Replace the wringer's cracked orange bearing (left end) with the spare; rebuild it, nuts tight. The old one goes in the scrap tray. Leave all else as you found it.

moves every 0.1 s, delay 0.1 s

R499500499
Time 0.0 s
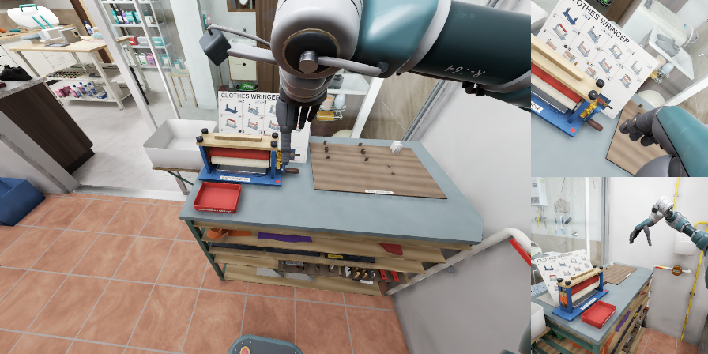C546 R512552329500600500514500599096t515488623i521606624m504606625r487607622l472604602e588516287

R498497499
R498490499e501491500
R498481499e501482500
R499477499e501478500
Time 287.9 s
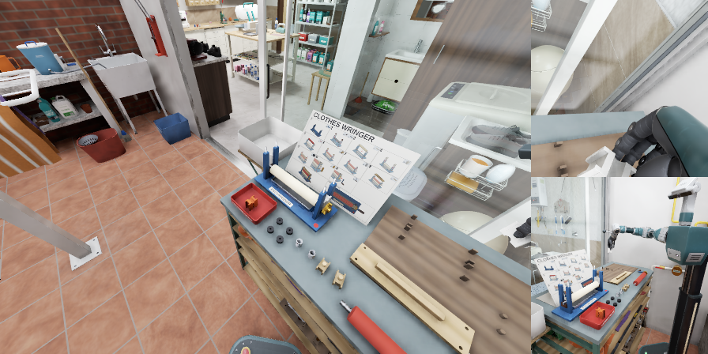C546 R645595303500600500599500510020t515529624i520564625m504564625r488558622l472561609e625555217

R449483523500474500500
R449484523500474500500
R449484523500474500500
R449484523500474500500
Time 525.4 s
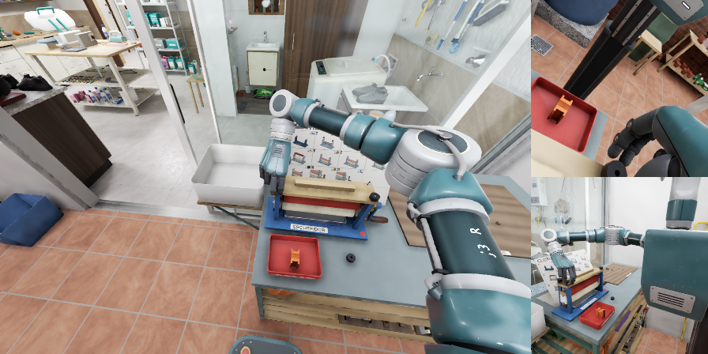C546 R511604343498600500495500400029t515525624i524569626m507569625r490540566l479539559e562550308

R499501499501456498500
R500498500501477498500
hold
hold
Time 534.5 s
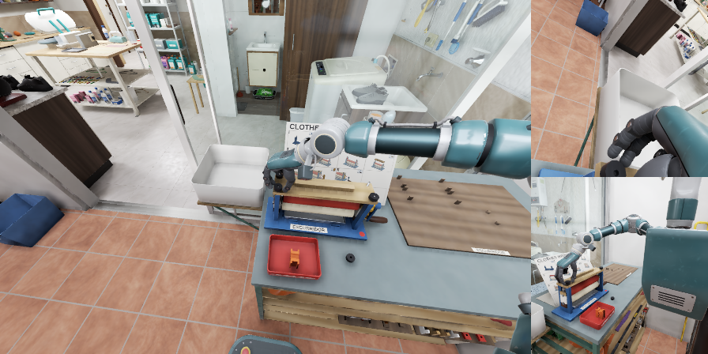C546 R511604343500600500406500535029t515525625i524569626m506568625r490540566l479538559e597539289

R499500499500453500500
R498500499500449500500e473523524
R498501499501446500500
R498500499501445500500e457508527
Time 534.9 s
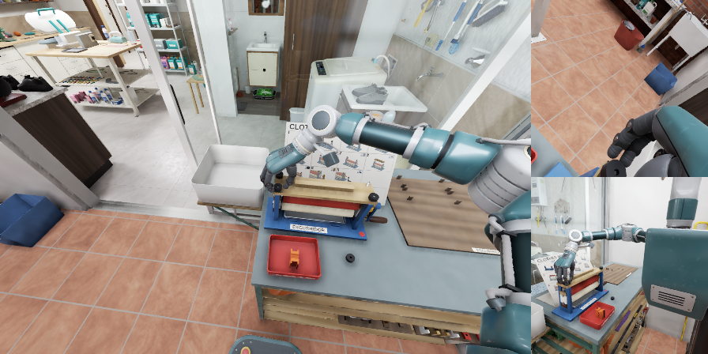C546 R511604343499600500405499469029t515525625i524569626m506568625r490540566l479538559e587549298

R498501498501445499500
R498500499501445499500
R499500499501445498500e451499519
R499500499501445498500
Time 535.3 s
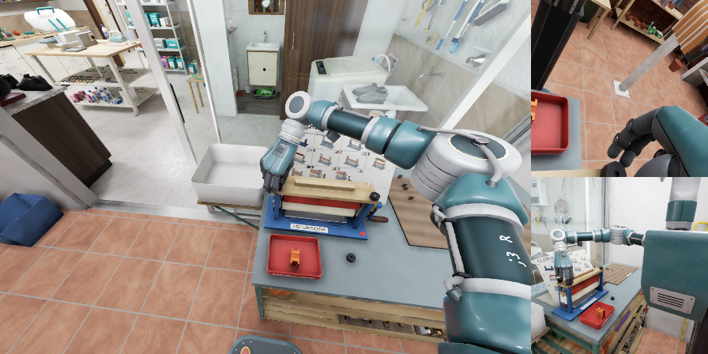C546 R511603343498600500455499411029t515525625i524569626m506568625r490540566l479538559e569550307

R499500499502446498500e458488511
R499501498502446499500e465482507
R500500499502457498500
R500500499501477498500
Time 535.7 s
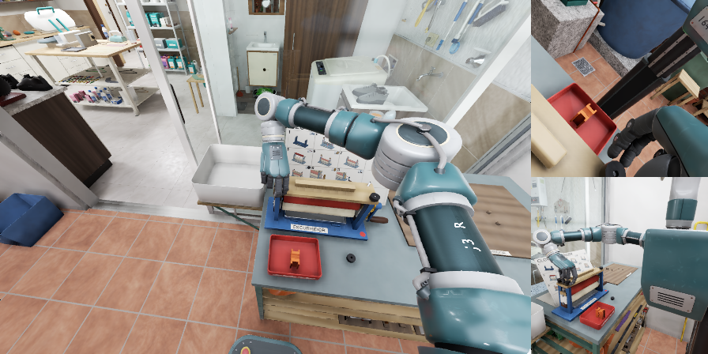C546 R511604342498600500529501404029t516525625i524569626m506568625r490540566l479538559e556545309

hold
hold
hold
R499499499
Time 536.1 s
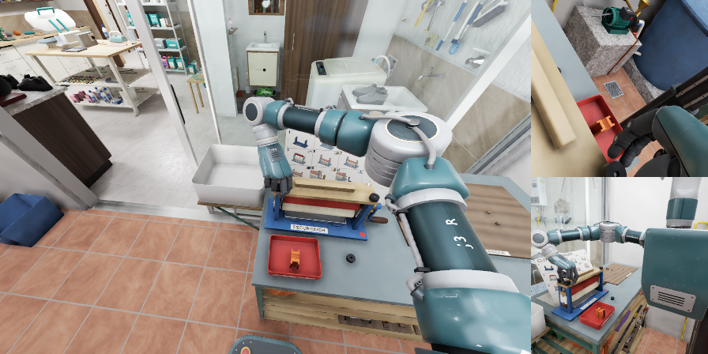C546 R511604343500600500540500408029t515525625i524569626m506568625r490540566l479538559e555545310

Rt500504500i500496500m501497500
Rt500506500i500493500m501495500
R499499499500501500500m500495500
R499499499500502500500t499500499i499493499m500495500
R499499499500504500500m500495500
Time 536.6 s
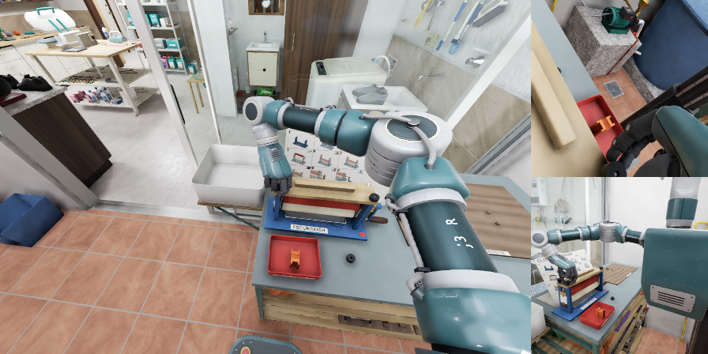C546 R511604343500600500539501408021t515528625i524563626m506564625r490540566l479538559e555545310

R499499499500507500500i499498499m500497500
R499499499500512500500t501509499i499497499m500499499l500501500
R499500499500521500500t502515497i499495498m499497497r500500497l500501498
R498500500500530500500t502519496i499493498m499494497l501500497e512503498
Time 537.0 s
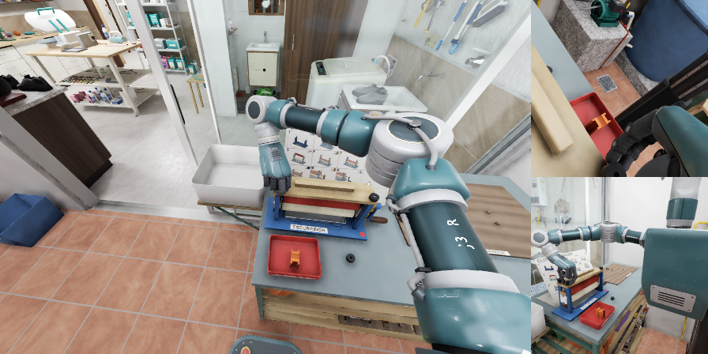C546 R511604343500600500526501403020t514527624i523561625m507563626r490540566l479539559e557547310

R499499499499541500500t502516496i499492498m499492497r500500497l501500497
R499499498500550500500t502510498i499494499m500494498r500500497l501501498e534503491
R499499498500555500500i499493498r500500497l501500498e542502487
R499499499500556500500t502511497l500500498e545499483
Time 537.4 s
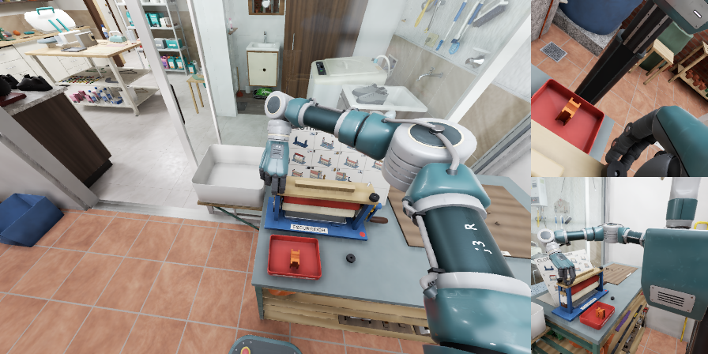C546 R511604343501600501465501406018t515530625i524562626m506563625r490540562l479540556e570547306

R499499500500555501500t502514496i499493497m500493497r500500497l500500498e546497479
R499499500500555501500t503515496i499492498m500492497l500500498e545491475
R499499500500556501500r500501497l500501498
R499498500500555501500e535480473
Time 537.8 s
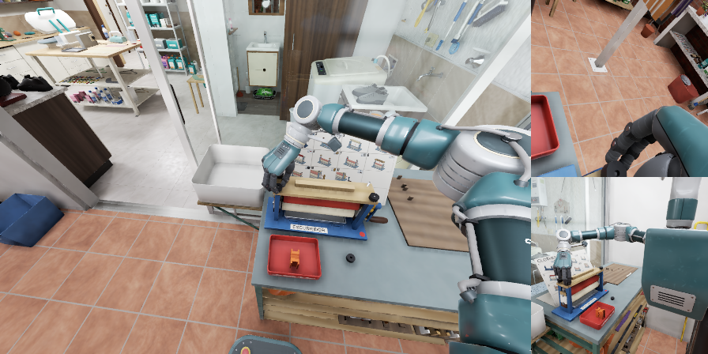C546 R511604343501600500409501459018t515530624i525561626m507563625r490540559l479540553e588543297

R499498499500552501500t502514496i498492497l500501499
R499499499501548500500r499501499l500501499
R499499499501543500500e502458484
R499499499501536500500
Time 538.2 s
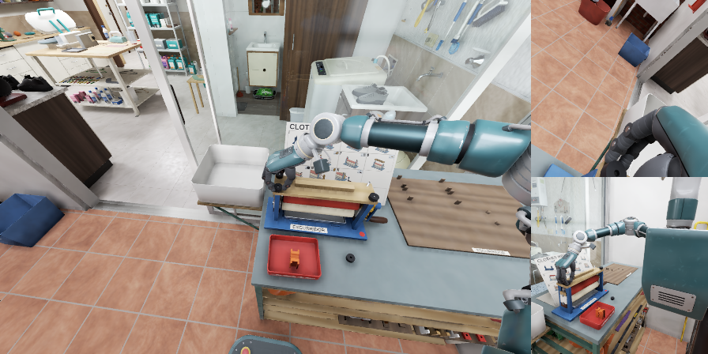C546 R511604343500600500404500529017t515530624i524561626m507563626r490541557l479541552e594530288

R498499500500532500500m499491496r500502499l500501499e473444493
R497500499500530500500t502510497i499494498m499493497e450432494
R498500499500525500500m499494497
R499499498499519500500e458461495
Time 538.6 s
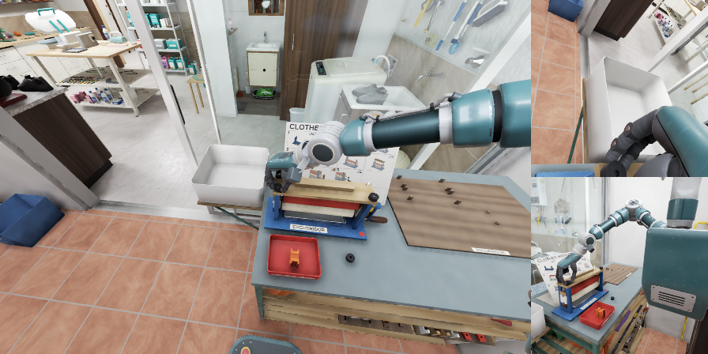C546 R510604343500600501427499568018t515529624i524561625m506563625r490543556l478542551e576504286

R500500498499516500500e488490498
R500500498500516500500
R500499498500516500500t503512497e516515504
R499499499500516500500t503511497e516517506
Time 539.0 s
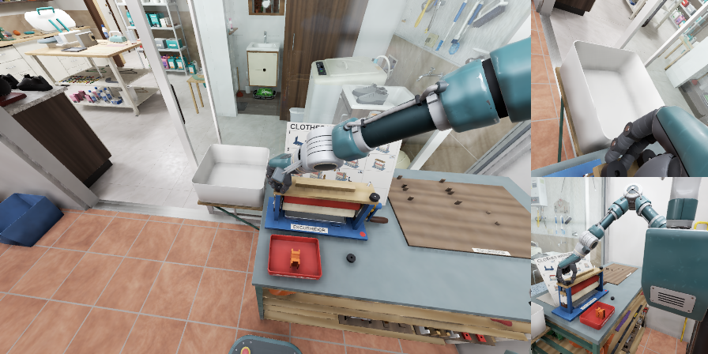C546 R511604343500600500444500583018t515530624i525561625m506563625r490543556l478542551e576503285

R499500499500517500500t503513497i498492498m500492497
R499500499500529500500t502511497i498493498
R498500499500544500500t501509498m500493498e493518517
R498500499499553499500t501510498e484523524
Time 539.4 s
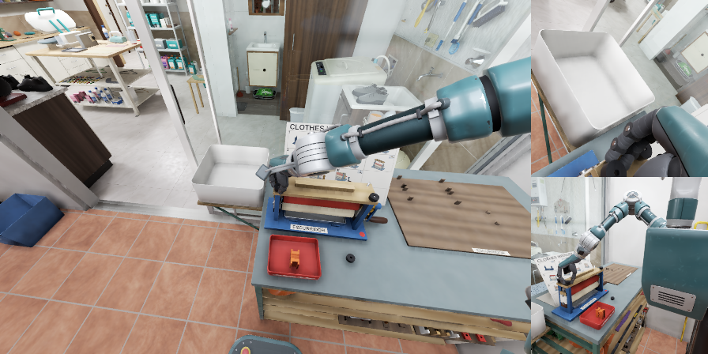C546 R511604343500600500476500597018t516530624i524562626m507563625r490543556l478542551e577510289

R499500499499555500500t501512497i498492498m499493497
R499500499499556500500t502514496m499492496e465515524
R499500498500556499500t502515496e470527526
R500500498499556499500
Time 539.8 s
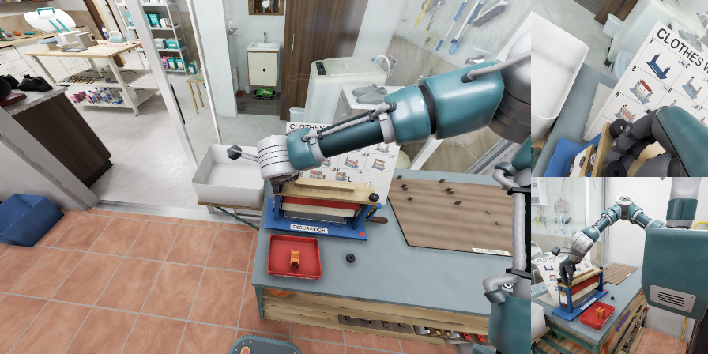C546 R511604343499600500552500586017t516530625i524561626m506563625r490543556l478542551e566518299

R500501498499556500500i499492497
R499501498499556499500t501515496m500493497e466515514
R499500498499555499500e468512511
R499500498499555500500
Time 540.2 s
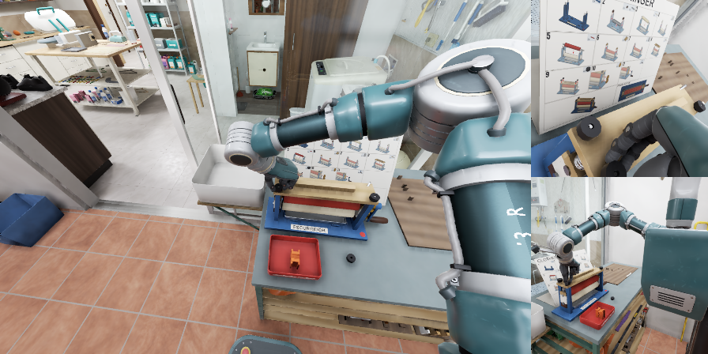C546 R511604343500600501597500523017t516530625i524561625m506562625r490543556l478542551e553524305

R499501498499554500500e479511506
R499501497499546500500e466486497
R499501497499537499500e453468488
R499501497500531499500e450471486
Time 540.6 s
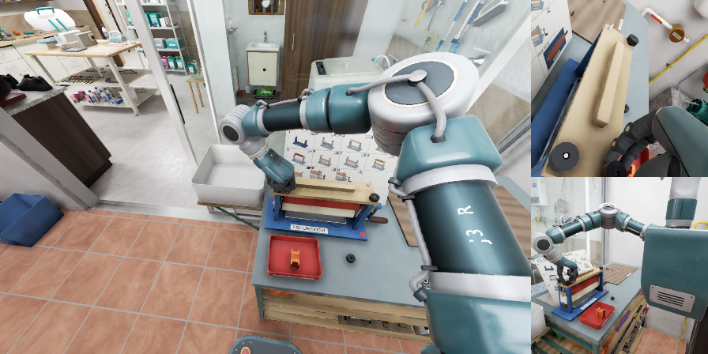C546 R511604342500600500589500454017t516529625i524561625m507562625r490543556l478542551e539520304

R499500499500527500500e459484489
R499500500500516501500
Re492501499
hold
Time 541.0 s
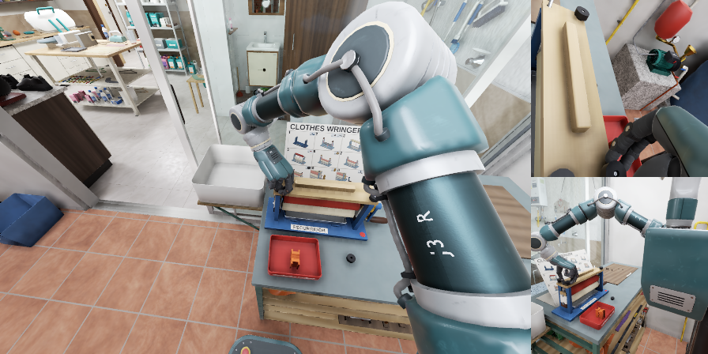C546 R511604343500600500570500429017t516530625i524561625m507563625r490543556l478542551e529516301

hold
R499501498500495500500t500511497i499494498m499494498
R499501498500488500500t500504499i500498499m500498499e507501502
R499501497500477500500t500499500i500501500m500501500e515502503
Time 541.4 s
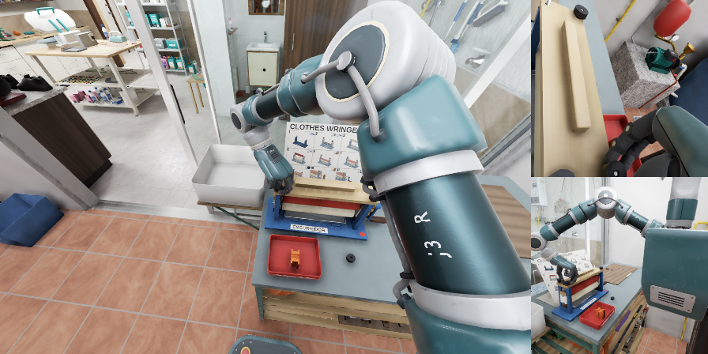C546 R511604343500600500573500432018t516530625i524562625m506562625r490543556l478542551e530515301

R500501497500466500500t499499500i500501500m500502500e523503504
R500501498500455500500t499498500i500502500m500502500e532506505
R500500499501447500500t499498500i500502500m500503500e542510506
R500499500501443500500t499496500i499505500m500504500r500499501l500499501e547513505
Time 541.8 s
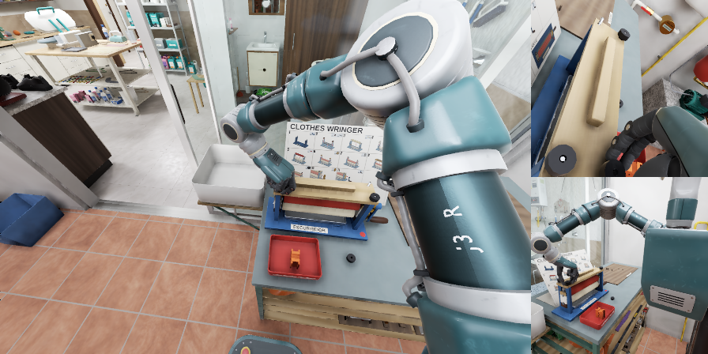C546 R511604343500600499597500477022t517527625i525565626m506565625r490543556l478542551e543517303

R499499500501442501500t499497500r500499502e546511501
R499499500501443501500t499499500i499503500r500498506l501498505e548511497
R499499499501443500500r500499504l501499504
R499499499502443500500r500497504l501498506
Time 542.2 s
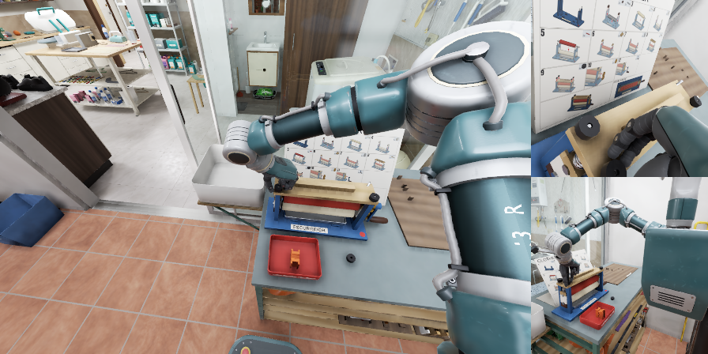C546 R511604343500600499583500555029t516524625i524569626m506568625r490541560l478540554e562521302

R499499499501443500500r500498503
R499499499501443500500r500499503l500499504e549502480
R500499499501444500500r500500502l500500502
R500499499501445501500e544505476
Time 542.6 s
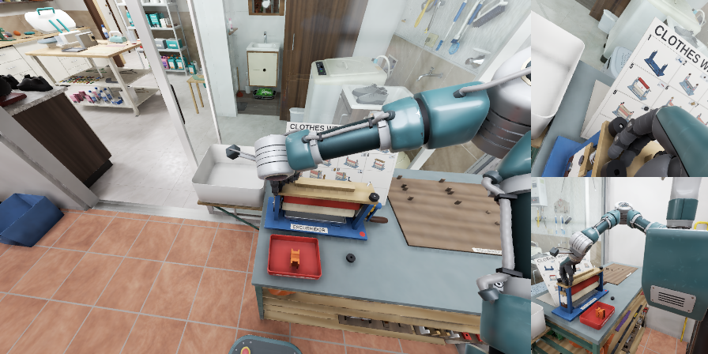C546 R511604343501600500516500599029t515525625i524569626m506568625r490539564l479539559e581521294

R500500499500448501500r500501502
R499499500500455501500
R499499500500463501500
R499499500500468501500
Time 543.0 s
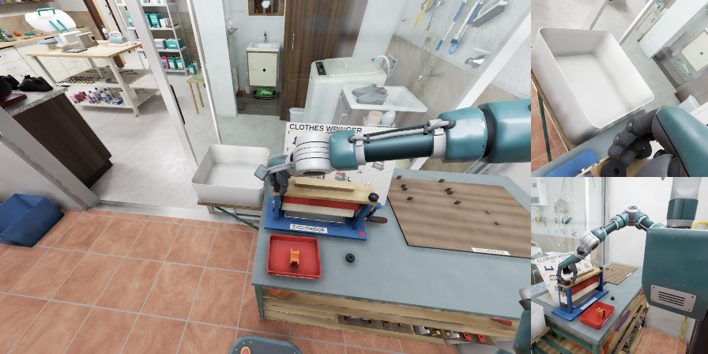C546 R511604343501600500449501586029t515525625i524569626m506568625r490540566l479539559e591523288

R499499501501470501500e512515497
R499500501501470500500e516534501
R500500500501469500500e518550503
R500500499500468500500e513554505
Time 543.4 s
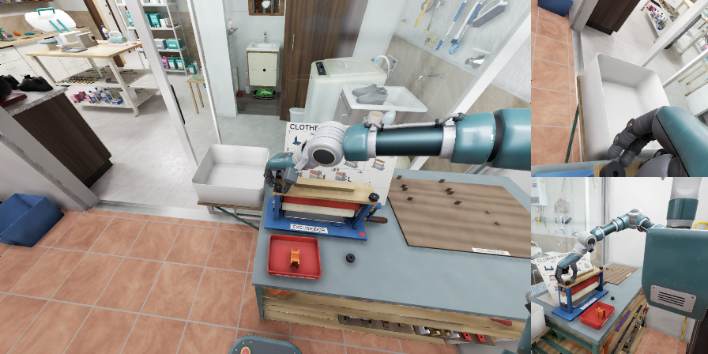C546 R511604343501600500418500557029t515525625i524569626m506568625r490540566l479539559e597534288

R499499499500464500500e503556509
R498500499501456500500e491554515
R498501499501449500500
R499500500501445500500
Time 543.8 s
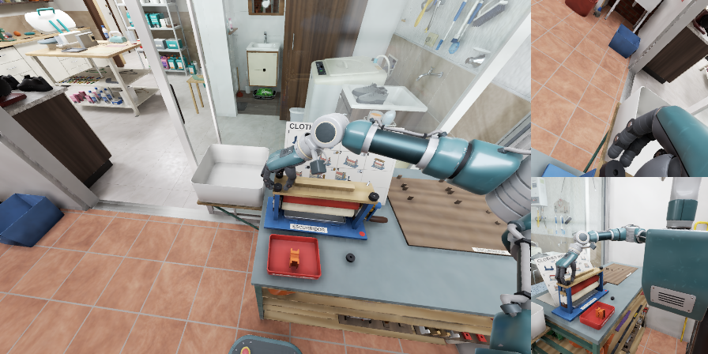C546 R511604343500600500400500504029t515525625i524569626m506568625r490540566l479539559e594554293

R498500499500443500500e459511528
R498500499500443499500
R498500499501443499500e450493527
R498500499501442499500
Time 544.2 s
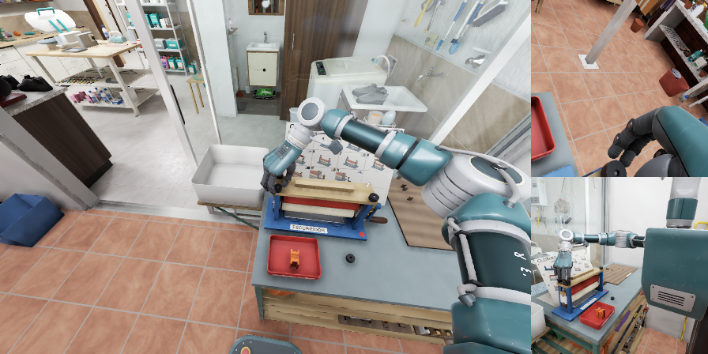C546 R511605343499600500428499431029t515525625i524569626m506568625r490540566l479539559e577557303

R499499499501442499500e450489518
R498500499501442498500e451475514
R499500499502451498500e462471509
R499499499501472498500
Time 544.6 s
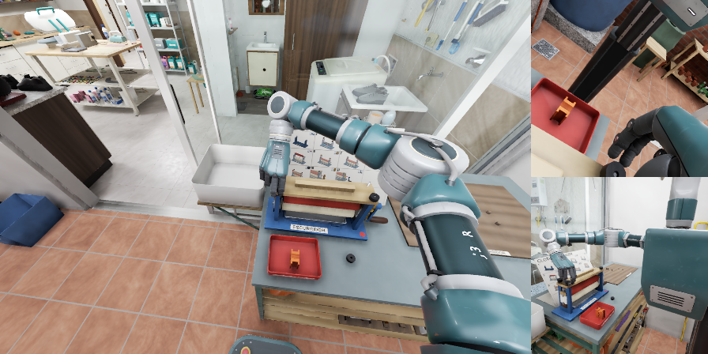C546 R511605342499600499500499400029t515525625i524569626m506568625r490540566l479539559e559549309

hold
hold
R501500500501500499500
Rt500506500i500495500m500496501
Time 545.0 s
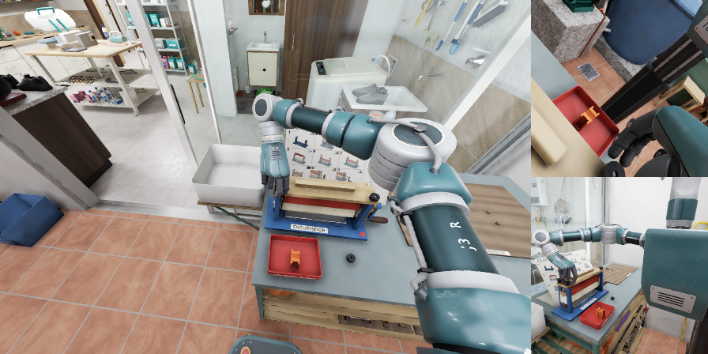C546 R511604343500600499515499401029t515525625i524569626m506568625r490540566l479539559e558548309

R499499499501501499500t500507500i500494500
R499500500501502499500m500495500
R500500500501503500500t500501499i500494499m500494499
R500500499501504500500i500494500m500499500
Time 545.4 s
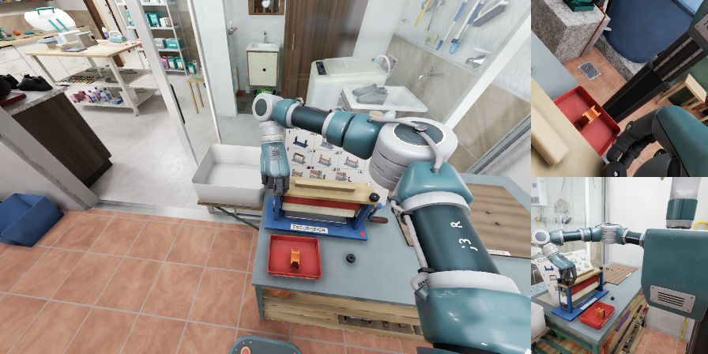C546 R511604343501600501514500401020t515529625i524564626m506565626r490540566l479539559e558548309

R500500499501508500500t500508498i500497499m500497499
R500500500500514500500t501514497i499497499m500495498r500500497l500500498
R499500500500523500500t501519495i499495497m500492496l501500497e512501497
R499500499500534500500t502516496i499494498r500500497
